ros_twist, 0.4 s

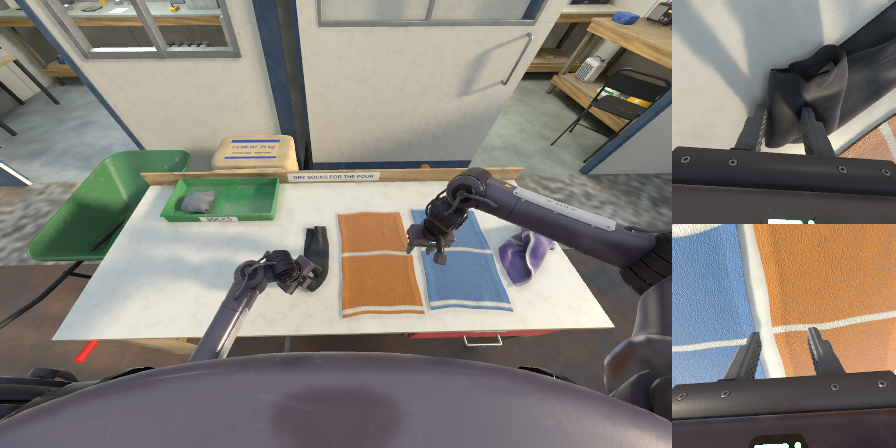R 462 -256 960, 9 0 -100, 4 100 1, 50. L 415 102 839, 20 -18 -96, 73 -62 27, 36. Base. Head 0 54. Camera 128 -2 1570, 58 0 -81, 0 -100 0

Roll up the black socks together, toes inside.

right_twist: {linear: {x: -0.001, y: 0.000, z: 0.001}, angular: {x: 0.00, y: 0.00, z: 0.00}}
right_gripper: {position: 0.050}
left_twist: {linear: {x: 0.004, y: -0.002, z: 0.001}, angular: {x: -0.11, y: -0.12, z: 0.00}}
left_gripper: {position: 0.025}
cmd_vel: {linear: {x: 0.000, y: 0.000}, angular: {z: 0.000}}
head: {pan: 0.00, tilt: 0.00}
